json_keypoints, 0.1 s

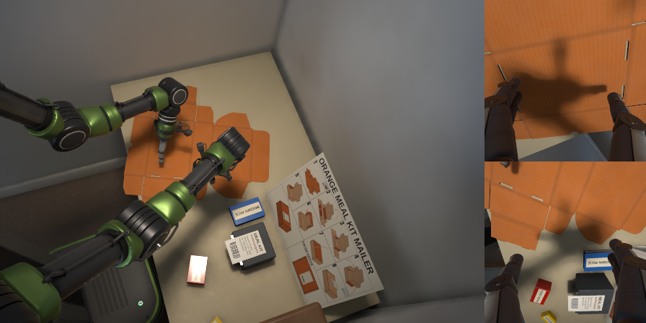R 524 58 928, 0 0 -100, 100 0 0, 126, tips 0 -75 146, 12 74 147, -12 74 147. L 470 280 831, 0 1 -100, -66 -75 -1, 126, tips 0 75 145, 12 -74 147, -12 -74 147. Base. Camera 351 -340 2106, 24 33 -91, 91 -39 10
{"right": {"points": [523.5, 57.8, 1048.2, 450.6, 57.8, 928.1, 596.7, 57.6, 928.2], "thumb": [0.0, -74.8, 145.6], "index": [11.5, 73.6, 146.7], "middle": [-11.5, 73.6, 146.7]}, "left": {"points": [469.5, 278.7, 950.6, 421.7, 224.6, 830.0, 518.0, 334.5, 831.1], "thumb": [0.0, 75.2, 145.4], "index": [11.5, -74.1, 146.5], "middle": [-11.5, -74.1, 146.5]}, "base": [0.0, 0.0, 0.000]}

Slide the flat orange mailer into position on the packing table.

{"right": {"points": [523.2, 57.8, 1048.3, 450.4, 57.8, 928.2, 596.5, 57.7, 928.4]}, "left": {"points": [468.6, 278.2, 951.3, 420.8, 224.2, 830.8, 517.2, 334.0, 831.9]}}
